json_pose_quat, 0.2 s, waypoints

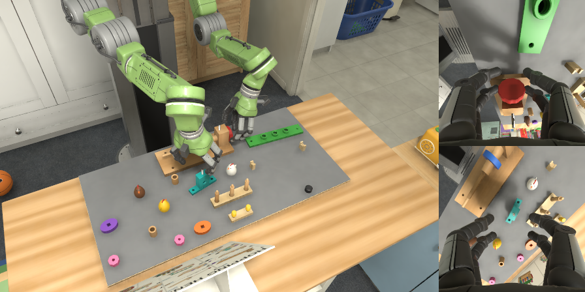R 584 -37 147, -13 14 -98, 76 65 -1, 59, tips 18 -38 147, 18 37 147, -18 38 146, -18 -37 146. L 451 143 52, 5 -32 -95, 100 -3 7, 36, tips 18 26 147, 18 -26 146, -18 -30 147, -18 30 147. Base. Camera 1131 -249 869, -59 30 -75, 43 90 2
{"right": {"position": [0.584, -0.037, 0.147], "rotation": [0.090, -0.418, -0.903, -0.037], "gripper": 0.059, "thumb": [0.018, -0.038, 0.147], "index": [0.018, 0.037, 0.147], "middle": [-0.018, 0.038, 0.146], "ring": [-0.018, -0.037, 0.146]}, "left": {"position": [0.451, 0.143, 0.052], "rotation": [0.136, 0.712, 0.683, -0.093], "gripper": 0.036, "thumb": [0.018, 0.026, 0.147], "index": [0.018, -0.026, 0.146], "middle": [-0.018, -0.030, 0.147], "ring": [-0.018, 0.030, 0.147]}, "base": [0.000, 0.000, 0.000]}

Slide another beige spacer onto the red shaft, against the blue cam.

{"right": {"position": [0.610, -0.045, 0.150], "rotation": [-0.015, -0.352, -0.936, 0.006], "gripper": 0.060, "index": [0.018, 0.038, 0.147], "middle": [-0.018, 0.039, 0.146], "ring": [-0.018, -0.038, 0.147]}, "left": {"position": [0.451, 0.144, 0.052], "rotation": [0.137, 0.712, 0.683, -0.093], "index": [0.018, -0.026, 0.147], "middle": [-0.018, 0.010, 0.130], "ring": [-0.018, -0.010, 0.130]}}
